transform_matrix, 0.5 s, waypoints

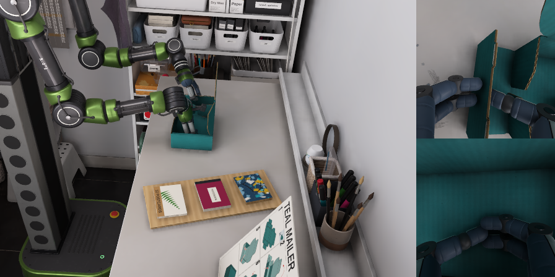R 556 -33 2, 31 11 -94, 6 -99 -10, 0, tips 0 -6 127, 12 3 130, -12 2 125. L 562 146 37, 45 -13 -88, 0 -99 15, 4, tips 0 6 124, 12 -13 129, -12 -18 129. Base. Camera 608 -1318 923, 0 81 -59, 100 3 5
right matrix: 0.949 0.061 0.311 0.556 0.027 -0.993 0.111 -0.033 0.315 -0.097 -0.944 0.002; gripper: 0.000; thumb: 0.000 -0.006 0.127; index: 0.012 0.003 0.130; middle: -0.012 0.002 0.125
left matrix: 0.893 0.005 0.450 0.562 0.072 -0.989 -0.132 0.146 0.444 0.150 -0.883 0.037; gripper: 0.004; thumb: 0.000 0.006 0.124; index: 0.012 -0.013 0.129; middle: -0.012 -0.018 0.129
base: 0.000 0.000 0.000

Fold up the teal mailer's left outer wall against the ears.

right matrix: 0.949 0.061 0.310 0.555 0.023 -0.992 0.124 -0.031 0.315 -0.110 -0.943 -0.011; thumb: 0.000 0.007 0.119; index: 0.012 -0.008 0.123; middle: -0.012 -0.006 0.124
left matrix: 0.894 0.014 0.447 0.560 0.059 -0.994 -0.087 0.155 0.444 0.104 -0.890 0.031; gripper: 0.000; thumb: 0.000 -0.003 0.120; index: 0.012 0.002 0.123; middle: -0.012 -0.007 0.124
